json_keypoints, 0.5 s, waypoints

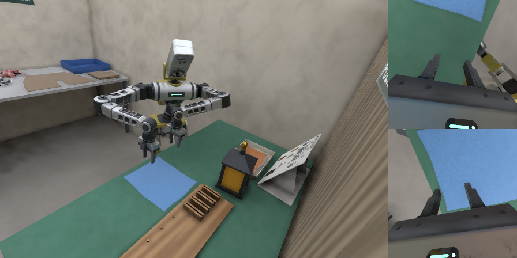R 453 -241 910, 0 1 -100, 86 52 0, 52. L 346 -64 910, 1 0 -100, -86 -51 -1, 52. Base. Camera 1272 -392 1596, -78 37 -50, 36 92 13
{"right": {"points": [452.9, -241.6, 1029.8, 421.7, -259.7, 909.7, 483.7, -222.4, 909.9]}, "left": {"points": [345.8, -64.0, 1029.8, 315.7, -82.0, 909.5, 377.3, -45.3, 910.0]}, "base": [0.0, 0.0, 0.000]}

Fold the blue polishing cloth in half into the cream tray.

{"right": {"points": [589.0, -281.5, 987.6, 557.7, -299.7, 867.6, 619.4, -261.9, 867.6]}, "left": {"points": [479.7, -105.8, 988.7, 449.3, -124.0, 868.6, 510.6, -86.7, 868.8]}, "base": [0.0, 0.0, -0.001]}
